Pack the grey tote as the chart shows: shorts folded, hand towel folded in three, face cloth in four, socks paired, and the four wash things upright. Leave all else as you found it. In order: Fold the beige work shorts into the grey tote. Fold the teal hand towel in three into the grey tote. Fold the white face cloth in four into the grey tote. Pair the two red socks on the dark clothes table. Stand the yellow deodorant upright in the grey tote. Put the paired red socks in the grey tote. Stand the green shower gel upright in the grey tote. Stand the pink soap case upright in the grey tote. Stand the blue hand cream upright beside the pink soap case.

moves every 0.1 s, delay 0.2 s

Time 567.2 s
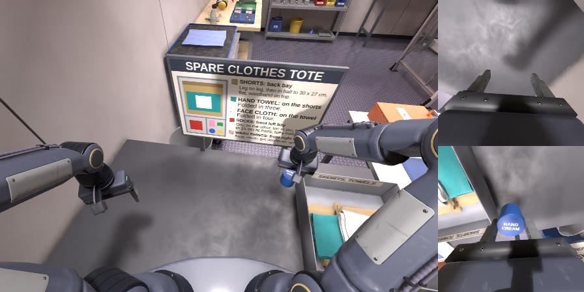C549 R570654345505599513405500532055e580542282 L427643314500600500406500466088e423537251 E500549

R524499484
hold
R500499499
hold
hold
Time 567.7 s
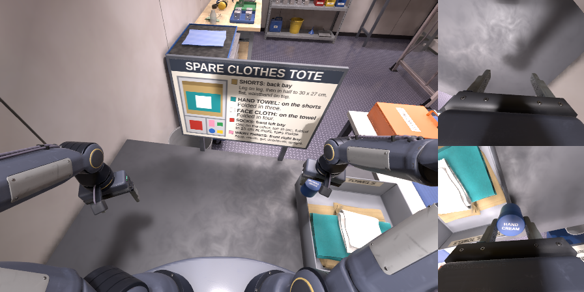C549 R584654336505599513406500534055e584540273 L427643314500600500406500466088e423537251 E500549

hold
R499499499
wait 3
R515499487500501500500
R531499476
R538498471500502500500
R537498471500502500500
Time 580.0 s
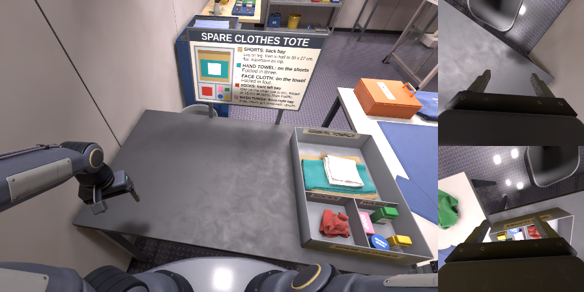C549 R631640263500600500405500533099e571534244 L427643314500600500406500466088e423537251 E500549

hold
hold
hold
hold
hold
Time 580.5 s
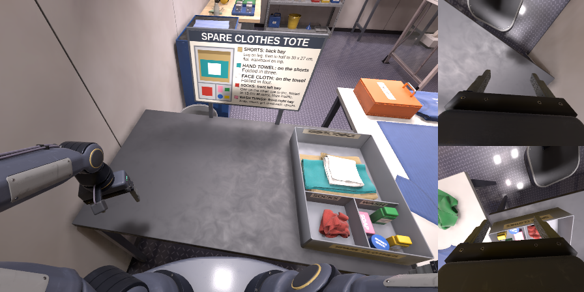C549 R631640263500600500405500533099e571534244 L427643314500600500406500466088e423537251 E500549

done
